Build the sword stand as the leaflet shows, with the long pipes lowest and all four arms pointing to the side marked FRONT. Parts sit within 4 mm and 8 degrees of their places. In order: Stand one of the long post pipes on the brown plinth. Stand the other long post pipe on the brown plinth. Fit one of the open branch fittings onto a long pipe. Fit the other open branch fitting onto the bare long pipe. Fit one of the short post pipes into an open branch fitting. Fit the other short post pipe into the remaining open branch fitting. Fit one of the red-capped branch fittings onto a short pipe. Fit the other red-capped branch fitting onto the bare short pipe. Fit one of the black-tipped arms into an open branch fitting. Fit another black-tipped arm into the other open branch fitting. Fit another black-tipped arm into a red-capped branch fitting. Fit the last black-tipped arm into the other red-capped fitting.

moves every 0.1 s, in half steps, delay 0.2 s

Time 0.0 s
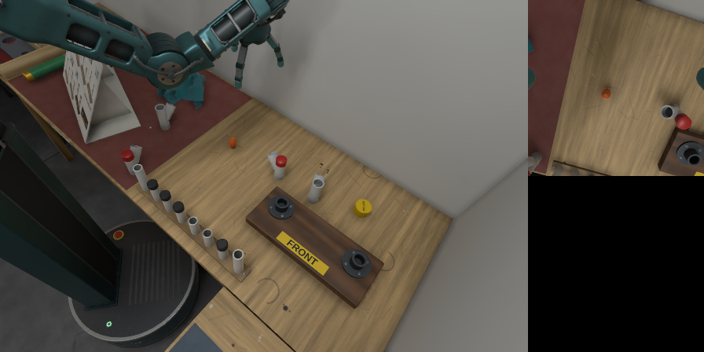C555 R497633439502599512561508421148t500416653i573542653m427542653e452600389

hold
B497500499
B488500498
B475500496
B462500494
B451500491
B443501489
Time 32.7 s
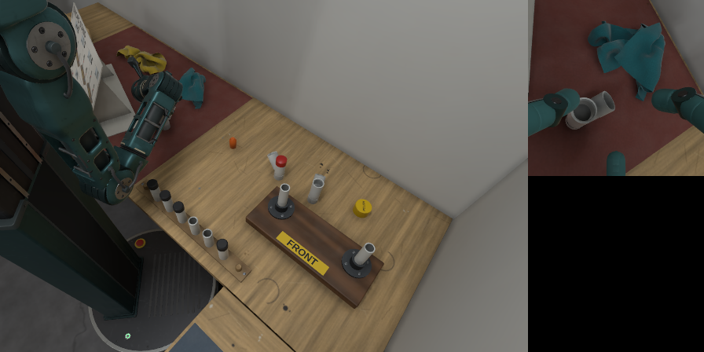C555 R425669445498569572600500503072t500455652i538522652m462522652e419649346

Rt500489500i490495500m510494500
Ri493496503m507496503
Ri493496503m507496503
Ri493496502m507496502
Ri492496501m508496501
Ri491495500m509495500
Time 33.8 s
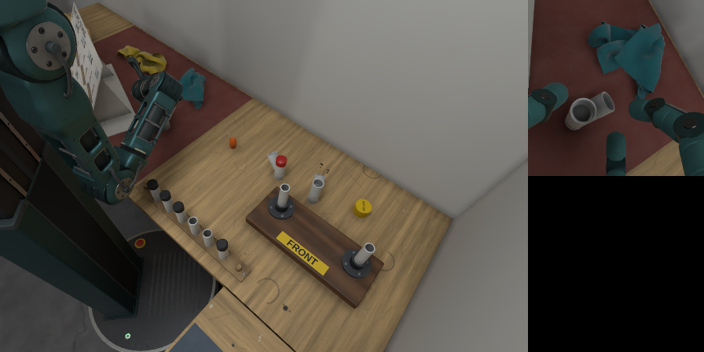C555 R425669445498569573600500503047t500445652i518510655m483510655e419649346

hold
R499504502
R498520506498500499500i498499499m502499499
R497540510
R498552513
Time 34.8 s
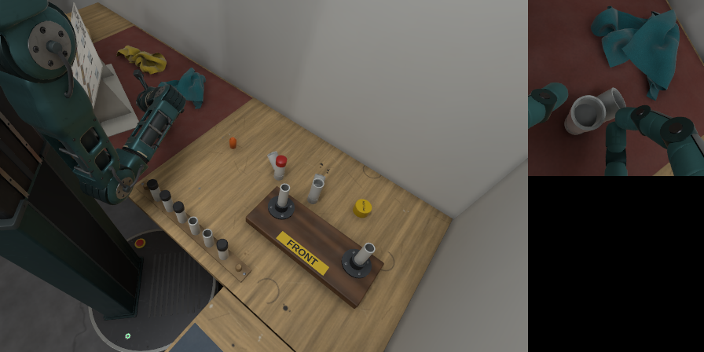C555 R425682448498569572600500503031t500445652i507504652m493504652e419649346

R493518502
R497506500
hold
hold
Rt500520500
hold
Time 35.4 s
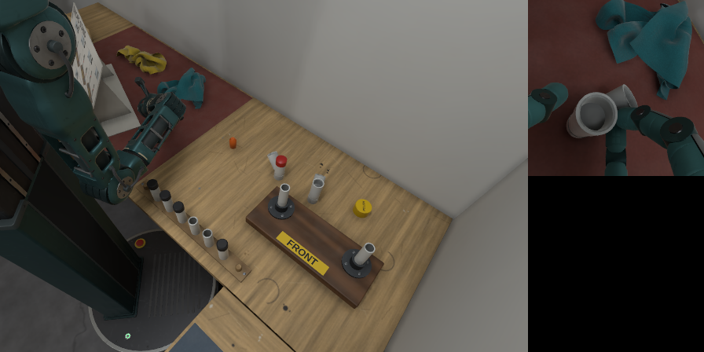C555 R424688449498569572600500503031t500445652i507504652m493504652e419649346

Rt500519500
Rt500517499
Rt500520497i497498498m504498497
Rt500520496i495497497m506496496
Ri493496496m509495495
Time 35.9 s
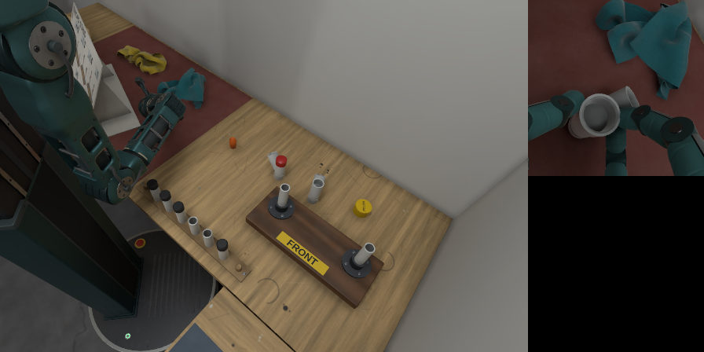C555 R424688449498569572600500503022t500460655i508504652m492505653e419649346

Ri491495495m511494494
Ri490494494m513493493
Ri489494494
hold
hold
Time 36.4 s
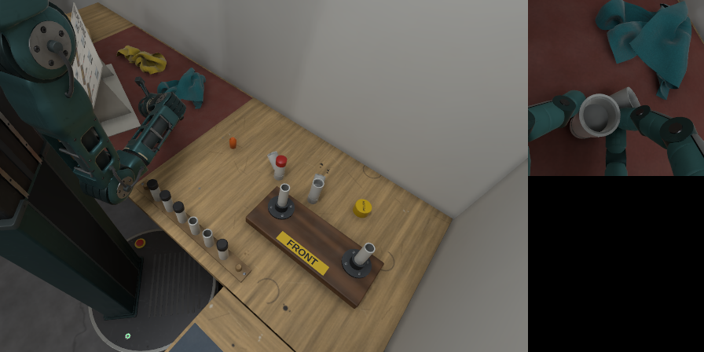C555 R424688449498569572600500503020t500461655i507504652m493504652e419649346

R500480500
R502456497497502500500
R514432491493508502500
R530418480489516505500
R553414462482528507500
R572418446477540508500
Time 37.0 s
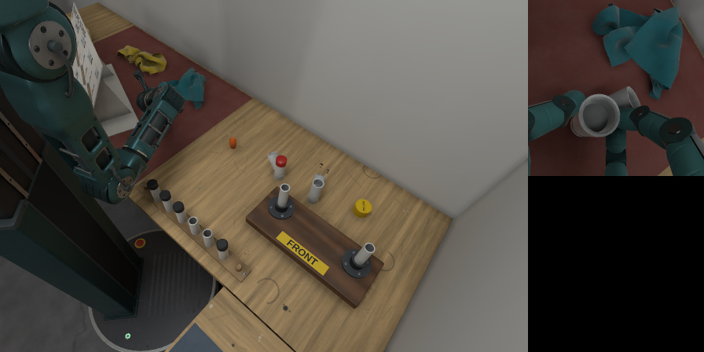C555 R424683448499570571600500502020t500461655i506504652m493504652e419649346

R585430436473550510500
R591442430472558511500
R596454427473566513500
R600462425476570512500
R601468423479574512500
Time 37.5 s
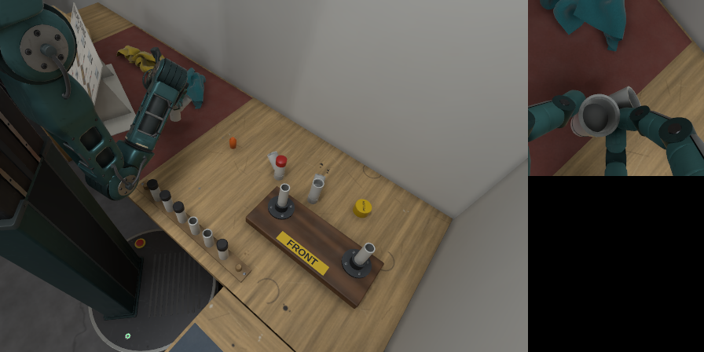C555 R443661433515584552594505465020t500461655i506504652m493504652e421649350

R601472423482578511500
R600472422486580509500
R601472420488582506500
R601474420489584505500
R601474420493584502500
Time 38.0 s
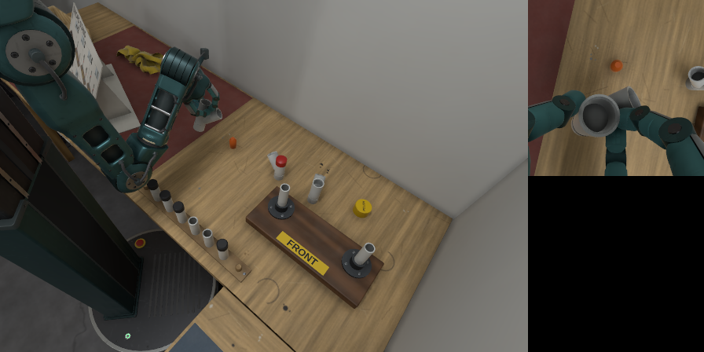C555 R469653413530593522552503415020t500461655i506504652m493504652e428648355

R600474417496584499500
R600474415495584496500
R599472416495580496500
R599470416494576495500
R600472415492572494500
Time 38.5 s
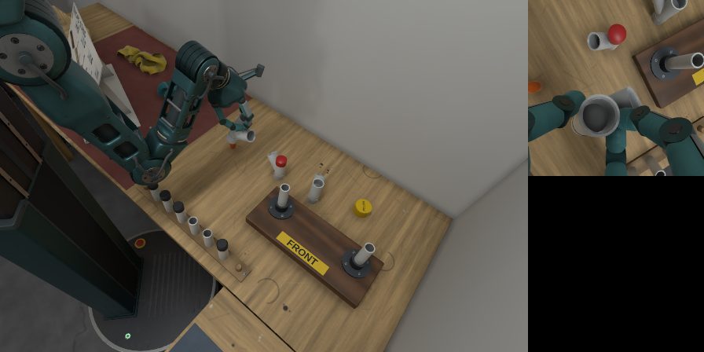C555 R495646391532594493481499402020t500461655i506504652m493504652e440646359

R601472413492570491500
R598470413490566490500
R598468413487564491500
R597470412484558491500
R597470412481554489500
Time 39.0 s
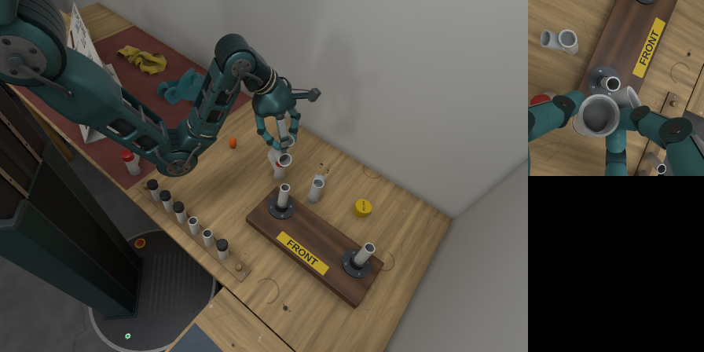C555 R519639368524592469426497433020t500461655i506504652m493504652e457639361

R598470411478548489500
R598468411477544491500
R596468409477538491500
R595468411474532491500
R593470414473526493500
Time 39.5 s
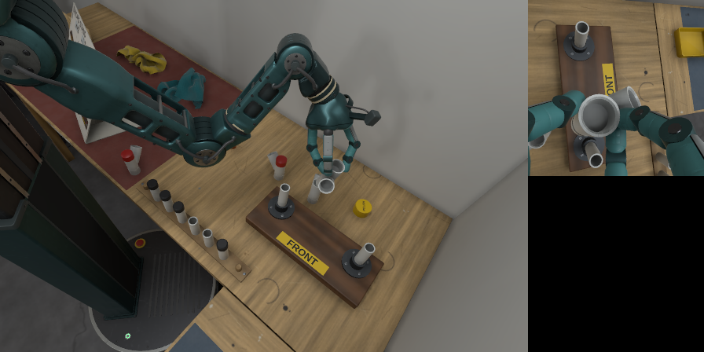C555 R543631345511585448403496475020t500461655i506504652m493504652e474628360

R585472421473520493500
R567476435478512496500
R546484454484506498500
R525492476
hold
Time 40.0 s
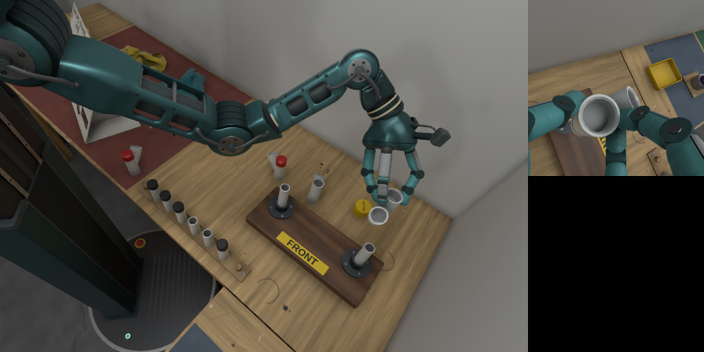C555 R563624326501573431400499497020t500461655i506504652m493504652e488613356

R503498500498498499500
hold
R500500500
R500508500e497510500
R500524500e500524500
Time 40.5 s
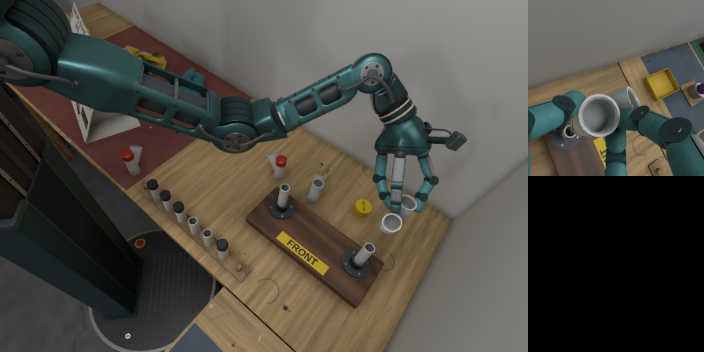C555 R568622321501569428400500499020t500461655i506504652m493504652e490610355

R500540500e500540500
R500552500e497550500
R500556500e497552500
R500552500e497550500
R500548500e497548500
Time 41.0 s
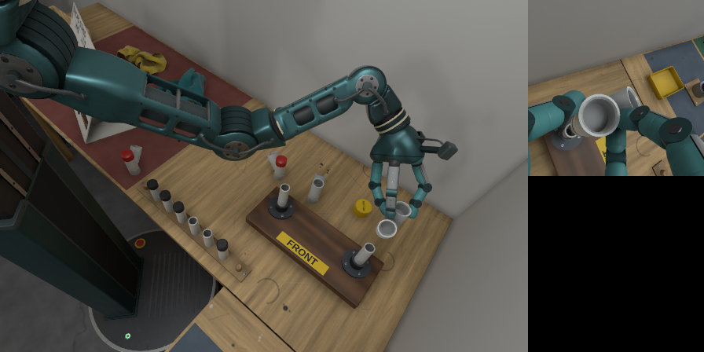C555 R568630321501569428400500499020t500461655i506504652m493504652e490618355

R500544500e500546500
R499546502e500546500
R499542502e500546500
R500532500e502542501
R500516500e503526500
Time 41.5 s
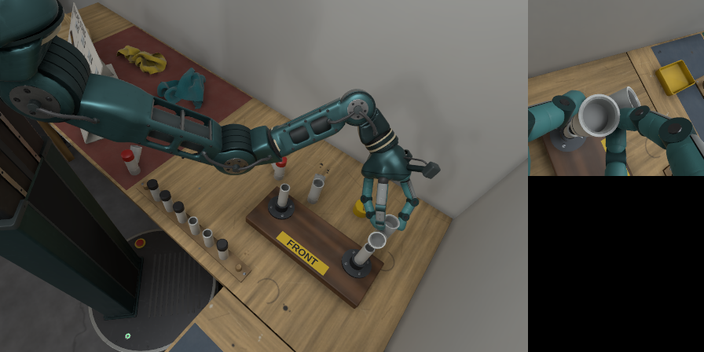C555 R568643321501569428400500499020t500461655i506504652m493504652e490630355

hold
hold
hold
hold
R501512498504496498500
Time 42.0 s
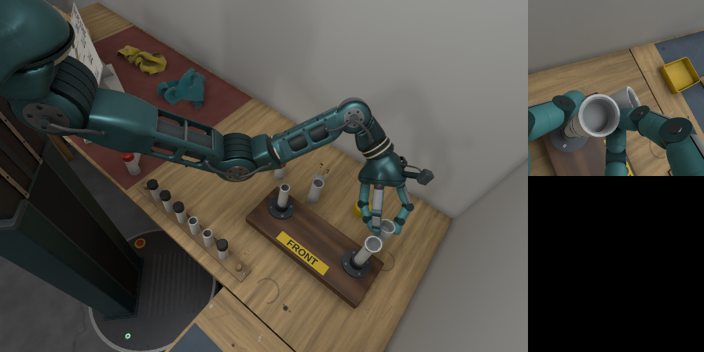C555 R568647321501569428400500499020t500461655i506504652m493504652e490635355

R502520497508492496500
R501524496507492498500
R500520497
R500522500501498498500
R500522500
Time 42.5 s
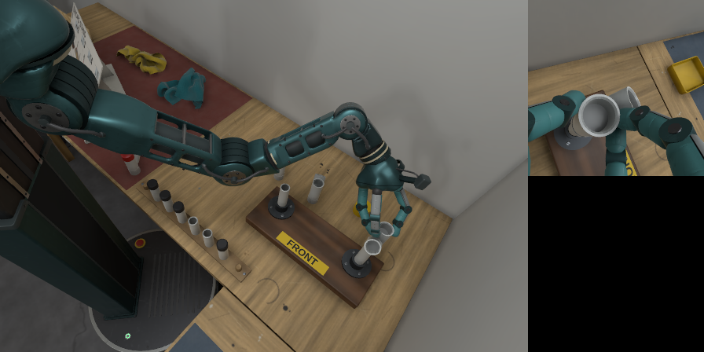C555 R568650321504571430400501495020t500461655i506504652m493504652e489638354

hold
R500504500
hold
hold
R500508500
R500518500
